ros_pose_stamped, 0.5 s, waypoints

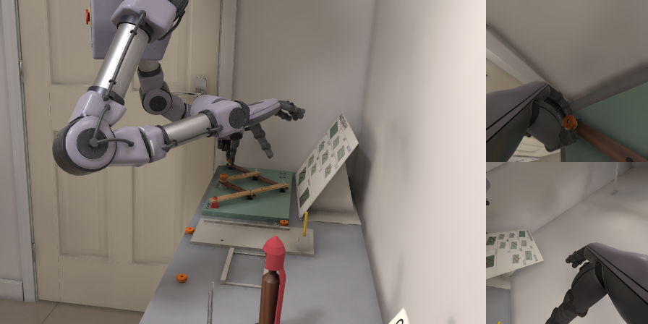R 351 -149 346, 70 8 -71, 60 48 64, 96, tips 15 -12 123, 26 105 124, 5 106 125, -16 106 122, -40 102 103. L 423 532 57, 0 -1 -100, -15 -99 1, 27, tips 15 -26 124, 22 -68 125, 5 -68 125, -11 -41 63, -27 -38 57. Base. Camera -109 -1347 690, 28 91 -31, 96 -28 6
right_pose: {position: {x: 0.3506, y: -0.1495, z: 0.3458}, orientation: {x: 0.458, y: 0.803, z: 0.224, w: 0.310}}
right_gripper: {position: 0.0960}
right_thumb: {thumb_x: 0.0150, thumb_y: -0.0121, thumb_z: 0.1231}
right_index: {index_x: 0.0259, index_y: 0.1055, index_z: 0.1244}
right_middle: {middle_x: 0.0050, middle_y: 0.1064, middle_z: 0.1253}
right_ring: {ring_x: -0.0161, ring_y: 0.1062, ring_z: 0.1217}
right_little: {little_x: -0.0397, little_y: 0.1020, little_z: 0.1032}
left_pose: {position: {x: 0.4235, y: 0.5324, z: 0.0569}, orientation: {x: 0.997, y: -0.074, z: -0.001, w: 0.005}}
left_gripper: {position: 0.0269}
left_thumb: {thumb_x: 0.0145, thumb_y: -0.0262, thumb_z: 0.1238}
left_index: {index_x: 0.0224, index_y: -0.0680, index_z: 0.1253}
left_middle: {middle_x: 0.0050, middle_y: -0.0683, middle_z: 0.1252}
left_ring: {ring_x: -0.0115, ring_y: -0.0410, ring_z: 0.0625}
left_little: {little_x: -0.0273, little_y: -0.0384, little_z: 0.0566}
base: {forward: 0.0000, left: 0.0000, turn_left: 0.000}

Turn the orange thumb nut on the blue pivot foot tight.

right_pose: {position: {x: 0.3508, y: -0.1491, z: 0.3458}, orientation: {x: 0.457, y: 0.803, z: 0.225, w: 0.309}}
right_index: {index_x: 0.0259, index_y: 0.1054, index_z: 0.1244}
right_middle: {middle_x: 0.0050, middle_y: 0.1063, middle_z: 0.1253}
right_ring: {ring_x: -0.0161, ring_y: 0.1062, ring_z: 0.1218}
left_pose: {position: {x: 0.4251, y: 0.5332, z: 0.0580}, orientation: {x: 0.934, y: 0.358, z: -0.004, w: -0.001}}
left_gripper: {position: 0.0280}
left_thumb: {thumb_x: 0.0146, thumb_y: -0.0256, thumb_z: 0.1243}
left_index: {index_x: 0.0222, index_y: -0.0674, index_z: 0.1252}
left_middle: {middle_x: 0.0050, middle_y: -0.0679, middle_z: 0.1252}
left_ring: {ring_x: -0.0115, ring_y: -0.0404, ring_z: 0.0656}
left_little: {little_x: -0.0272, little_y: -0.0372, little_z: 0.0594}
base: {forward: -0.0001, left: -0.0001, turn_left: 0.000}
